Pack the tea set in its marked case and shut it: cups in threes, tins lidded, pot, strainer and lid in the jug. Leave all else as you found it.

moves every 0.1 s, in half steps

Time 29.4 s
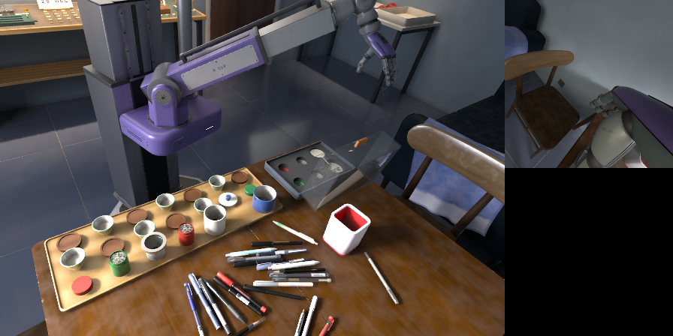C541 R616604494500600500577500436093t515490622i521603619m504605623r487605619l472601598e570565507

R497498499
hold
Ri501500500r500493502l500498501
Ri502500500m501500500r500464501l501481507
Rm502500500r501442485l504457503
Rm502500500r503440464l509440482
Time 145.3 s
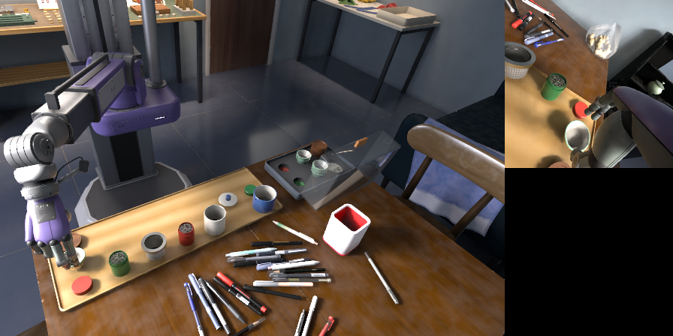C541 R417663347500600500545500411057t515512622i524583623m507584623r492531578l482532570e399615395

R498524501
R498528501
R498522501t500502500i500498500m500497500
R501510502t500506500i500494500m500494500
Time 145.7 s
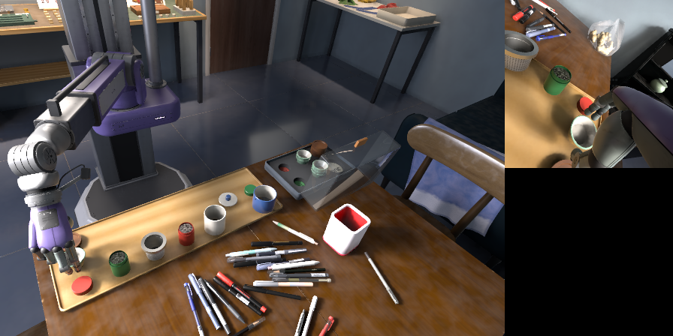C541 R416668347500600500545500411056t515512622i524583623m507583623r492531578l482532570e399620395

Rt500509500i500491500m500491500
Rt500508500i500496500m500495500
Rt500496500m500501500
Rt501502500i500498500m500498500r500500499l501500500
Rt501508499i500495500m500494499r500499496l501500497
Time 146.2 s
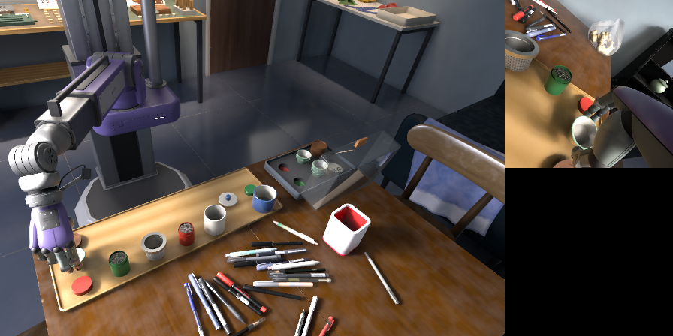C541 R417668347500600500545500411048t515515622i524577623m507578623r492531578l482532570e399620395

Rt501514497i499492499m500492498l502499496
R498492501r500499496
R501476502t501515497i499490499m499491498r500499496l502499496
R508456507i499491499r500499496l501499496
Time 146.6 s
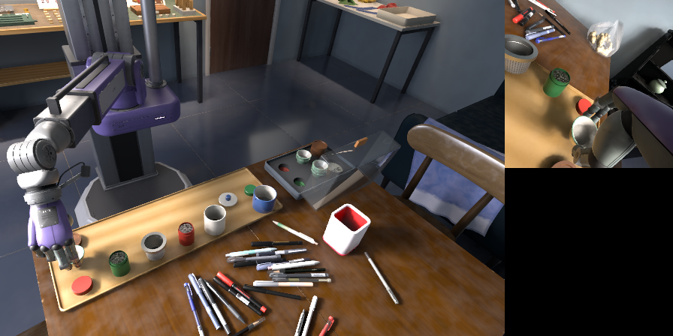C541 R417665347500600500545500411044t515517622i524575623m506575622r492530573l483531564e399619395

R526438521r500499496l501499496
R547436537500498500500r500499496l501500496
R572450556500496500500r500499496
R593468570500496500500r500499496l500500497
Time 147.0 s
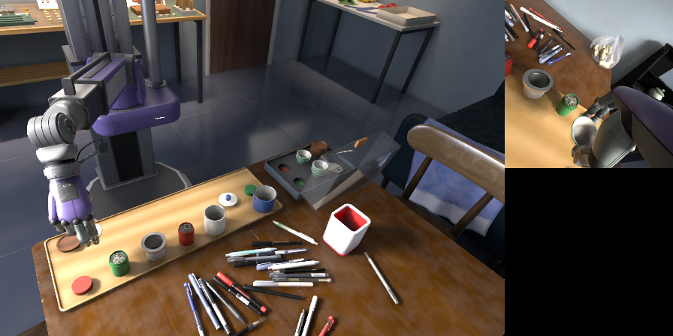C541 R429653356500600500547500412044t515516622i523575623m506575623r492529569l484530560e407609402

R601486577500496500500r500499496l500500498
R601494577502496499500
R600498576502496499500t500516497r500500497l500501499
R601498577500494500500
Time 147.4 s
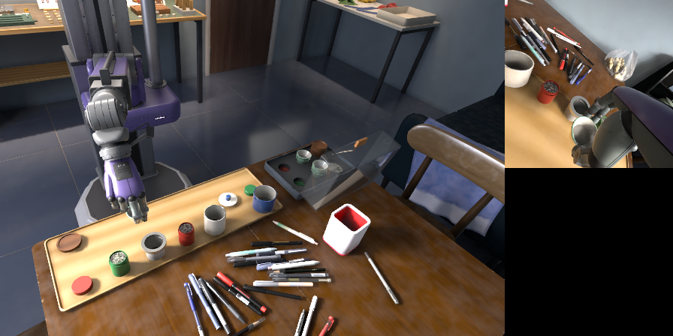C541 R451652373499600500549500413044t515516622i523575623m506575623r492528566l483531557e424608416

R601498577499494498500
R600498576501494497500r500501498
R600500576502494499500
R600498576502494499500
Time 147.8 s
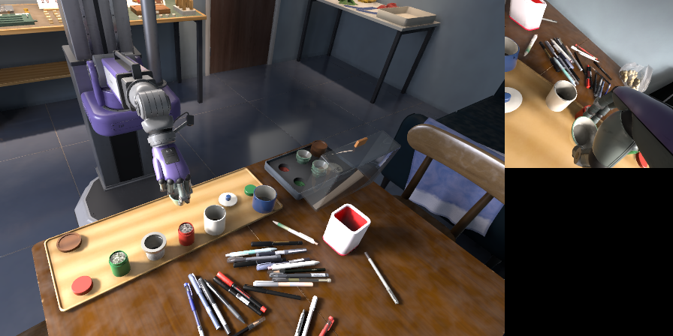C541 R473652389499600500553500415044t514516622i523575623m506575623r492529564l483531557e441608430

R601498577502494499500
R601498577501494497500
R602498577501494497500
R602498575502494499500
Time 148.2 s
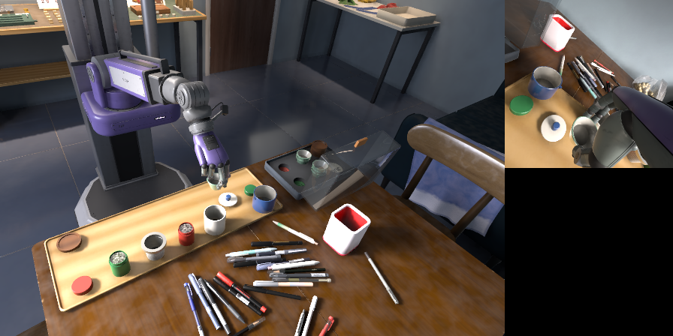C541 R496652406500600500556500417044t514516622i523575623m506575623r492529564l483531557e458608443

R600498576500494500500
R601498577499494498500
R600498576501494497500
R600498576502494499500
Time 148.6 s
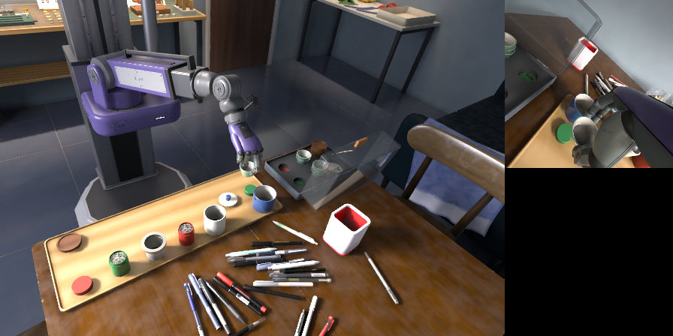C541 R518652422500600499559500420044t514516622i523575623m506575623r492529564l483531557e476608455

R600498576502494499500
R600498576
R600498576501496497500
R600498576501494497500
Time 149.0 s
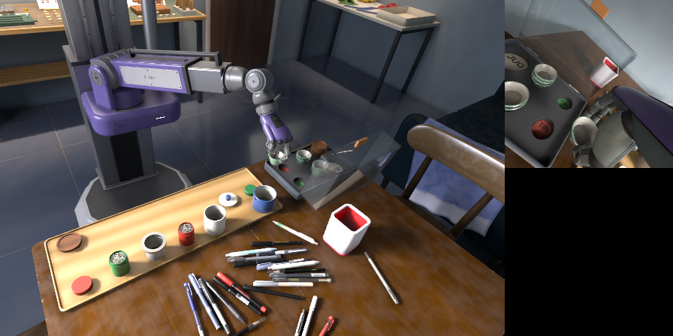C541 R540652439500600500562500422044t514516622i523575623m506575623r492529564l483531557e495607468

R600498576
R596500573500496500500
R586506567
R566514552502498499500
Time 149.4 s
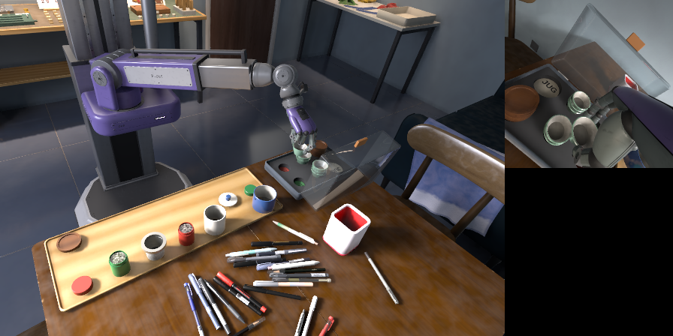C541 R560654454499600499564500423044t514516622i523575623m506575623r492529564l483531557e514607479

R541522533501498497500
R519522515
R504510504
hold
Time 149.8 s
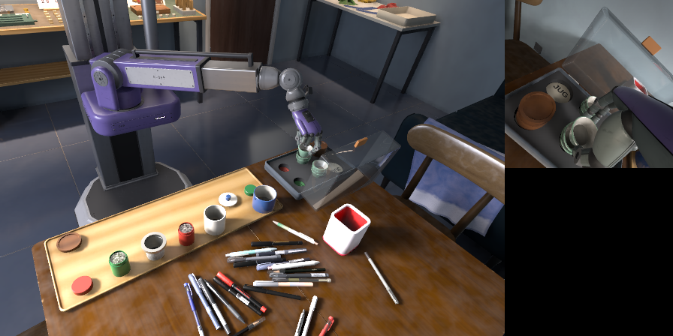C541 R564657457500600500564500423044t514516622i523575623m506575623r492529564l483531557e519611483

R498498501
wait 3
R496496497
hold
hold
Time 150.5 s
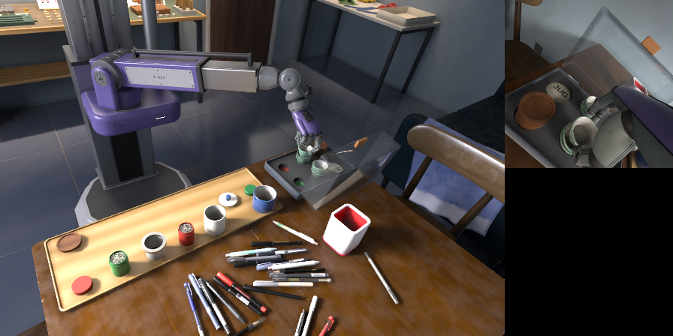C541 R564657457500600500564500424044t514516622i523575623m506575623r492529564l483531557e519611483

hold
R498500501
R497502504
R498504505
R499506503
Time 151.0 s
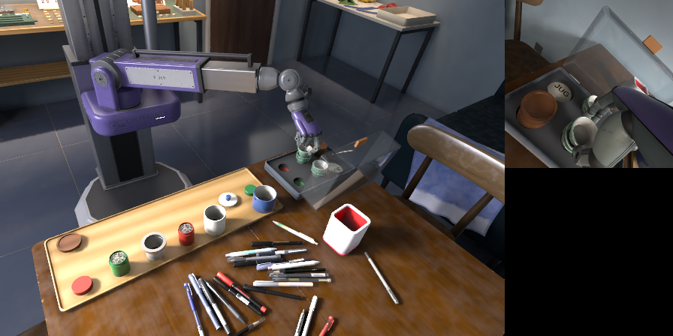C541 R564658458500600500564500424044t514516622i523575623m506575623r492529564l483531557e519612483

R498506501
R498506501
R498508501
R497510499
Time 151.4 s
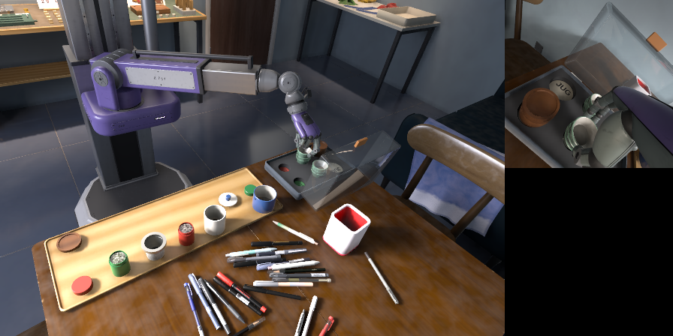C541 R564661458500600500564500424044t514516622i523575623m506575623r492529564l483531557e519613483

R497506499
hold
R498498501
hold
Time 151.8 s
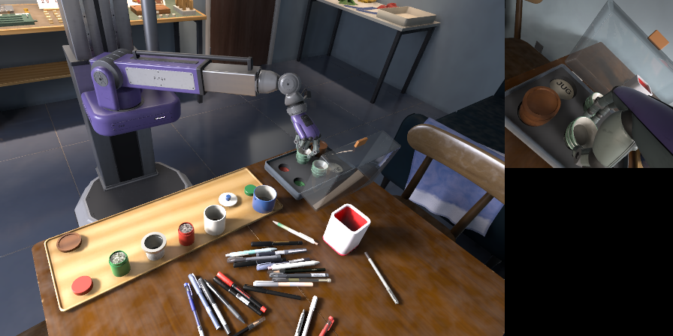C541 R564661458500600500564500424044t514516622i523575623m506575623r492529564l483531557e519614483

hold
hold
R497500499
R497502499
R500502500
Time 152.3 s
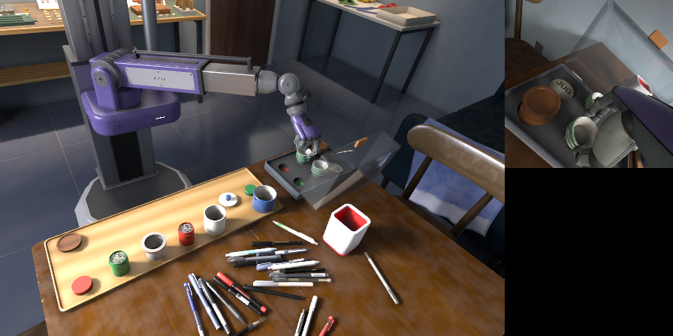C541 R564662458500600500564500424043t514516622i523574623m506575623r492529564l483531557e519615483

R498498501
hold
hold
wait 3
Rt501509499i500496500m501496500
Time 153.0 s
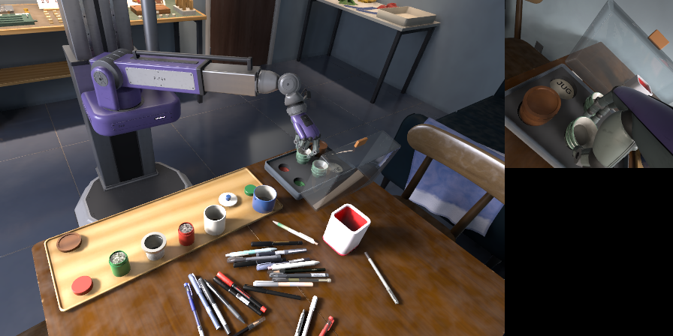C541 R564662458500600500564500424044t514516622i523574623m506575623r492529564l483531557e519615483

Rt500501500i500499500m500499500r500500499
Rt500499500i500501500m500501500r500500499
R500498500r499500500
Rt500499500i500501500m500501500r499500500
Ri500501500m500501500r501500500
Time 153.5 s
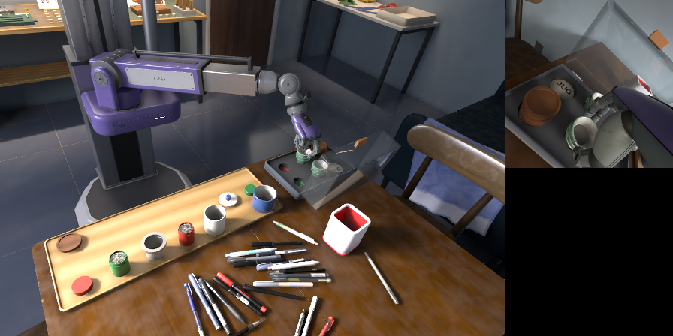C541 R564662458500600500564500424047t514515622i524576623m506577623r492529565l483531557e519615483

R497498499t500495500i500504500m500504500r501500500
Rt500496500
Rt501498500i500505500m500504500r499500503l500500502
Rt501501500l500500508
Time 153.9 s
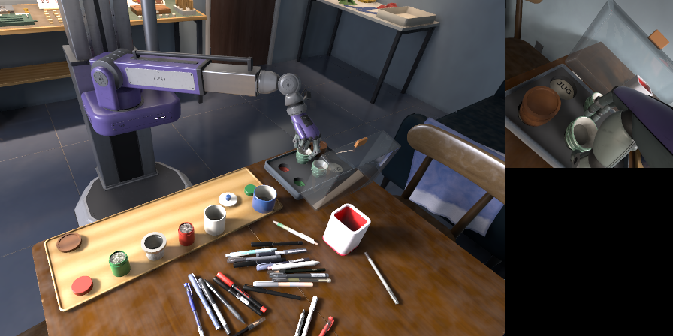C541 R564662458500600500564500424055t514510622i524580623m506581623r493529566l483531557e519615483

R498490501t501502500r499501509l499500506
R497474499l500501508
R489462492500508500500t501503500i500497500m500497500r499502508l500502509
R473462478500518500500i500499500m500499500l500501507
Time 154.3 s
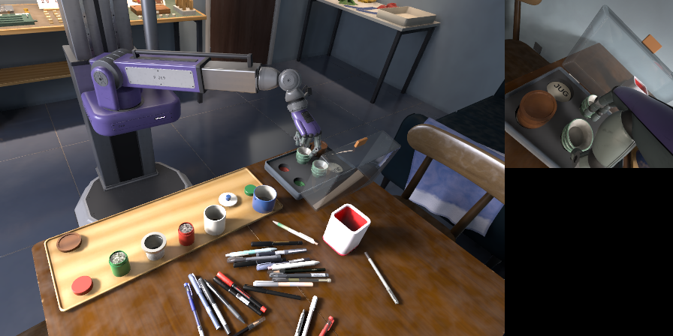C541 R563657457500600500563500422054t515513622i524582623m506582623r492530575l482532567e519611483

R455468462500530500500t501508499i500497500m500496499r500501501l500500502
R439478448500542500500t500502500m500499500r500501500l500500501
R431490441500552500500t500501500m500498500r500500499
R432496440500554500500t500506499i500496500m500496500r500499497l501500499
